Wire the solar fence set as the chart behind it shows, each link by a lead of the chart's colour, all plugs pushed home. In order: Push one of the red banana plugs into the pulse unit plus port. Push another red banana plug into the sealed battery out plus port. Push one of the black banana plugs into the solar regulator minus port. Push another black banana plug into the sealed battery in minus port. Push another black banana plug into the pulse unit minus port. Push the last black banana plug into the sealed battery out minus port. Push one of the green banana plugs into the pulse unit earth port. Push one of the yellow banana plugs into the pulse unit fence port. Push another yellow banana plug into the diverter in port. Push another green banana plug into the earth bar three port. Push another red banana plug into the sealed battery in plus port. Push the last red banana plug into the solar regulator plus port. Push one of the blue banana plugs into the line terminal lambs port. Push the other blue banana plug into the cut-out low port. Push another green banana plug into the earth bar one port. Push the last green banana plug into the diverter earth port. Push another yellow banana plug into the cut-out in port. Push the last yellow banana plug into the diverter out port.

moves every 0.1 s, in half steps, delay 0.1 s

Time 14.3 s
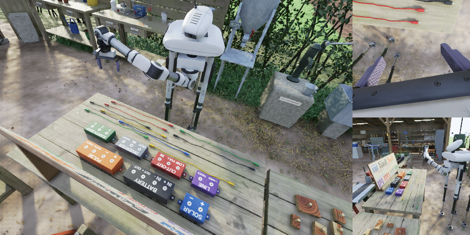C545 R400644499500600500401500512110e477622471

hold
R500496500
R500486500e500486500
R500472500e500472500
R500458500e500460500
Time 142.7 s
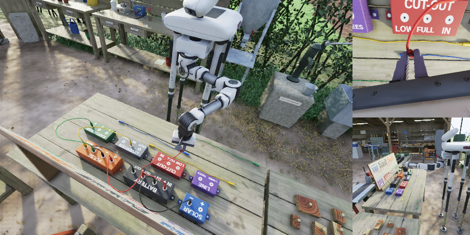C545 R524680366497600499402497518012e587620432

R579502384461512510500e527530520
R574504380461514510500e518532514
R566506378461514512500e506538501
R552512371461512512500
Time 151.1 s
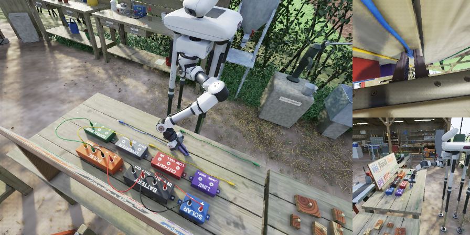C545 R534710384566566465546500589012e565616419

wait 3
R500486500
R500462500500498502500
R502432502495492509500e521450521
R503418510493484519500e539440535
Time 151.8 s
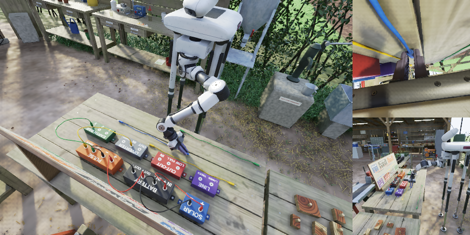C545 R534707383566567466546500589012e566614420

R511406521488476532500e569434557
R517404538488468540500e599456575
R529418563486466544500e620484592
R542442581484464547500
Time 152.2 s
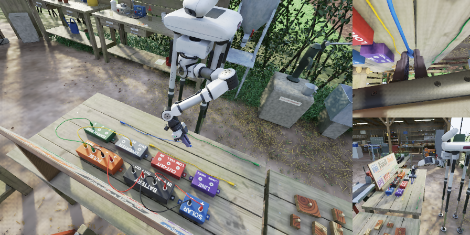C545 R536689388556577470530515594012e579603431

R563472574484464545500
R575490548486464544500
R576502493486466546500
R570502440484466547500
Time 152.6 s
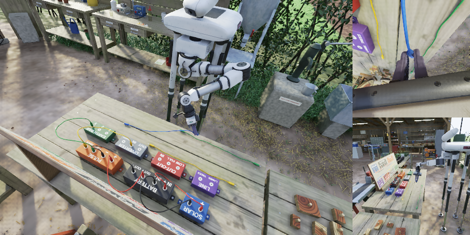C545 R547681401537589472499530595012e604604456

R561502404484466547500e540562553
R552500394484466545500e524564525
R543502389484466545500e515566508
R537504388484466545500e507566495
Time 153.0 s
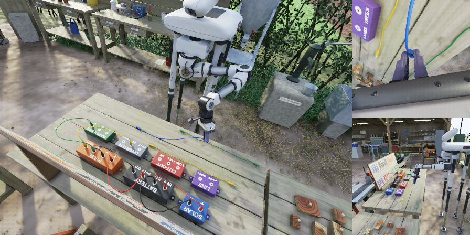C545 R560681385514594469466534588012e614616469

R530506387484466545500e500566484
R524508385484464545500e494570473
R514514383482464547500e484570462
R502518383482466547500
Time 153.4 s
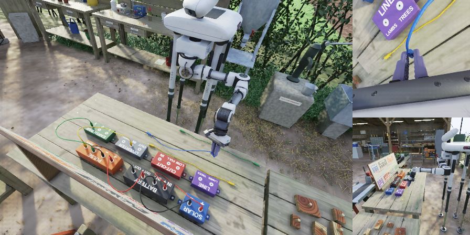C545 R568682363492591460436527572012e614630466

R489524394484466545500
R479524410484466543500
R474524431487472536500
R475518451490478528500e481542482
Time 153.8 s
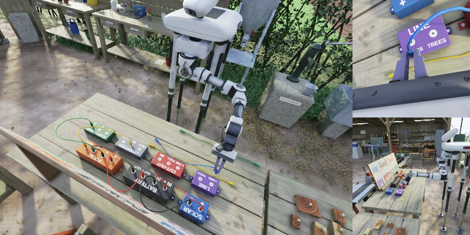C545 R567686342476581446415509552012e609644459

R482512472494488517500e491518493
Re498504498
hold
hold
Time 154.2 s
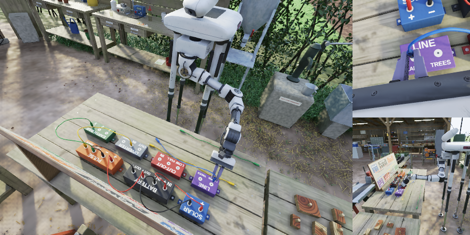C545 R564689335471574440410499543012e607649456

hold
hold
R502520502
R504536501
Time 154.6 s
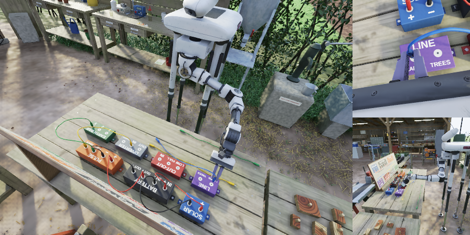C545 R564688335471574440410499543012e607649456

R502538498
R497524492
R495516493
R498514498
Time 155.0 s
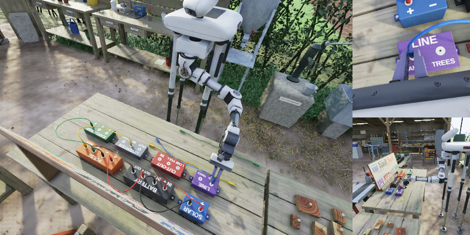C545 R564695334471574440410499543012e606653456

R500514500
hold
hold
hold
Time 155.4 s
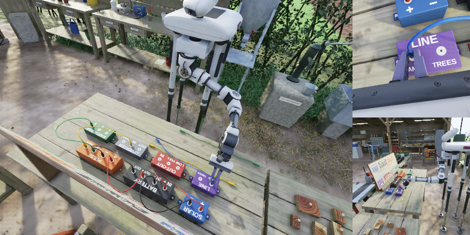C545 R564696334471574440410499543012e606654456

R500512500
R500522500
R500528500
R500532500
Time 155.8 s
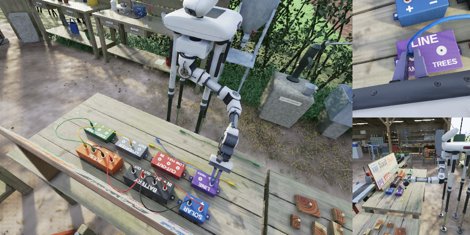C545 R564697334471574439410500543012e606655456

hold
R500524500
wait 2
R500510500
R500500500504500497510
R498498500
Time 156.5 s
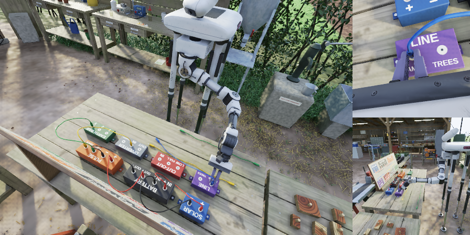C545 R564698334471573438410500543012e606656457

Re501486496
hold
R503498504
R508492517
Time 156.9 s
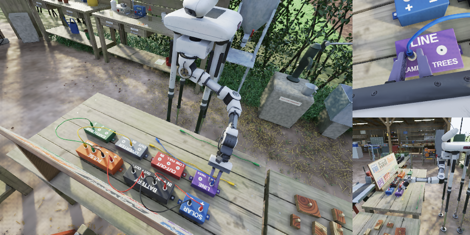C545 R564698334471574439410500543022e606654456

R515484534502498502500
R520474558510492503500
R521468576523488503500
R514466597537482503500e529444536
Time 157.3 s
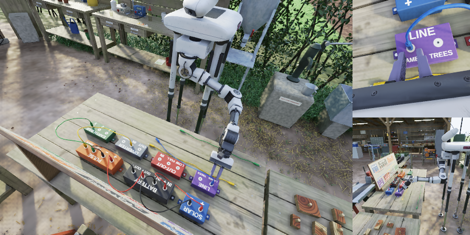C545 R566695341472576441409498541022e609653462

R501466609547476505500e524436527
R474472613551472507500e516434514
R446478605551472507500
R420486590553472507500
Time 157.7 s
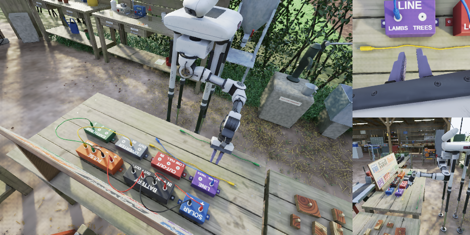C545 R566688361476589460404485524022e614642468

R404490576553472507500e476460443
R392494564553472507500e466468430
R387496556551472505500e457476421
R384496549551472507500e450488420
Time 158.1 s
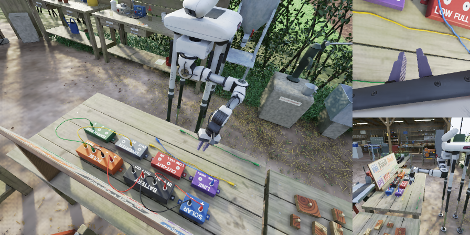C545 R548686378477597490403477497022e611634459

R383500547551474507500
R383500543551474507500
R385508545551472507500e442520433
R387518542551472507500e441526440
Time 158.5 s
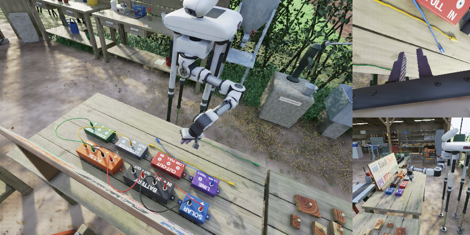C545 R524686387472594520407478471022e600634443

R393528541549472507500e444538449
R406540537549472507500e450552461
R426548531548472507500
R450546519541476506500
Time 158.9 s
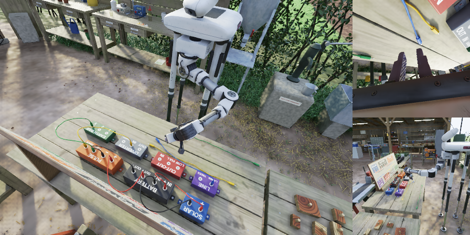C545 R502691395461581545416489447022e589641433

R469540512531482504500
R487524506516490502500
hold
R500500498500500502500
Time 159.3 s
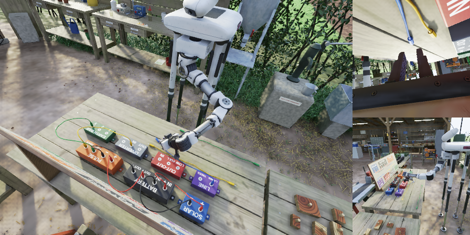C545 R495699399452568556424500435022e584650431

R500500498
hold
hold
hold
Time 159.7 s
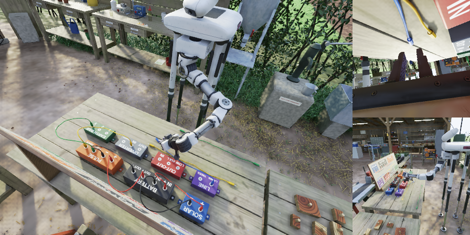C545 R495699398452567556424500435022e584651431

R502500500
R502498500
hold
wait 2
R488516516
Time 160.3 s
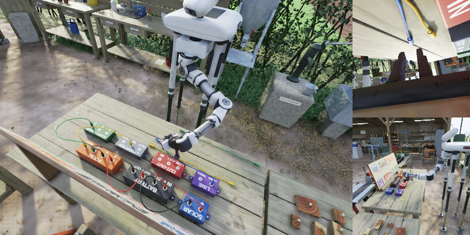C545 R495699398452567556424500435022e584651431

R474532532
R467546541
R471548536e497522505
R479544525
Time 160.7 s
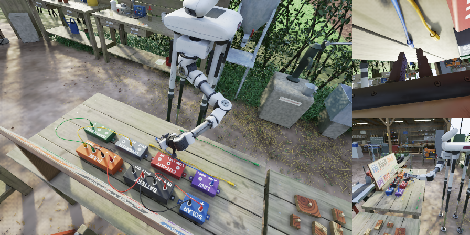C545 R491704403452567556424500435022e584654432

R488532514
R497518505
hold
R500508500500500498479
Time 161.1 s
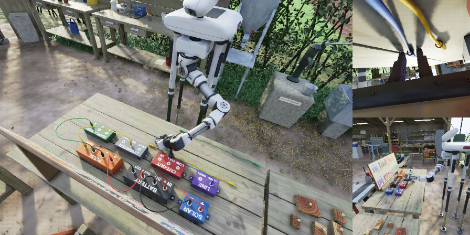C545 R488710407451567556424500435022e583657433

hold
hold
R500508502
hold
